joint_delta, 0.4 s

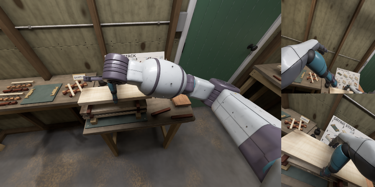R joints 85 25 -69 123 36 -102 81, 601 82 1052, 1 9 -100, 100 2 1, 104, tips 22 -4 153, 30 120 155, 6 121 155. L joints 32 61 49 127 91 -80 62, 492 442 1440, 44 -73 -52, -90 -36 -26, 119, tips 21 14 152, 30 -130 154, 6 -130 154. Torso joints 499. Base. Camera 183 -9 1467, 68 -7 -73, -11 -99 0

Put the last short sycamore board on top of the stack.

R478481478483464517508485t501534501i499475502m500488500 L500500500501500500500500i500500500m500500500 B500500500
